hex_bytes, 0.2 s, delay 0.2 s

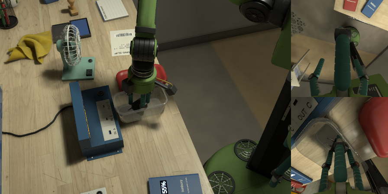R -35 826 667, -8 100 -2, -17 1 99, 49. L 278 601 313, 0 100 0, -87 0 50, 102. Camera 1761, -2 76 64, 100 2 0

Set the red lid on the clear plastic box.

8078017A78008008008467FF8017A7800800800000
